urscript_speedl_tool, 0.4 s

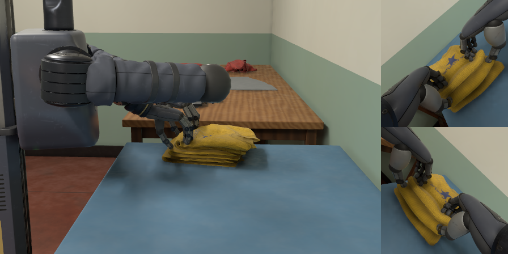R -37 384 1417, 29 95 6, 93 -30 23, 30, tips 15 25 124, 21 70 125, 4 71 125, -13 69 121, -28 72 110. L -20 383 1551, 26 95 -16, -86 30 40, 31, tips 15 -25 124, 21 -71 125, 4 -71 125, -13 -70 122, -28 -72 109. Base. Camera 438, 0 23 97, 100 0 0

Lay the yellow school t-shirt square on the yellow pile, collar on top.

speedl(in_tool([-0.004, 0.009, 0.003, -0.11, -0.04, -0.01]), a=5) # right
rq_move(198) # right
set_thumb([0.000, 0.006, 0.000]) # right
set_index([0.000, -0.015, 0.001]) # right
set_middle([0.000, -0.012, 0.000]) # right
set_ring([0.000, -0.014, 0.000]) # right
set_little([0.000, -0.015, 0.000]) # right
speedl(in_tool([-0.003, -0.009, 0.003, 0.11, -0.03, 0.02]), a=5) # left
rq_move(198) # left
set_thumb([0.000, -0.010, 0.000]) # left
set_index([0.000, 0.013, 0.000]) # left
set_middle([0.000, 0.013, 0.000]) # left
set_ring([0.000, 0.014, 0.000]) # left
set_little([0.000, 0.013, 0.000]) # left
set_base([0.000, 0.000, 0.000])
